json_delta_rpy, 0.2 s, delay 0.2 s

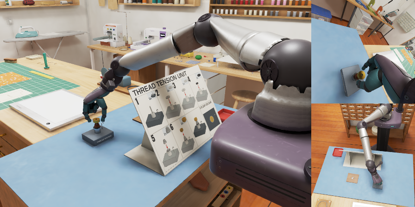R 725 2 92, -1 -2 -100, 74 67 -2, 23, tips 15 21 125, 15 73 126, 7 44 71, -10 40 63, -21 39 56. Base. Camera -49 541 546, 60 -70 -39, -76 -65 -1

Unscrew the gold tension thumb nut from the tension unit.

{"arm": {"position": {"x": -1.0, "y": -0.6, "z": -0.7}, "rotation": {"roll": -0.1, "pitch": 0.5, "yaw": -13.2}, "grip": 0.23, "middle": {"middle_x": 0.3, "middle_y": -0.2, "middle_z": 1.0}, "ring": {"ring_x": 0.0, "ring_y": 0.4, "ring_z": 1.5}}}
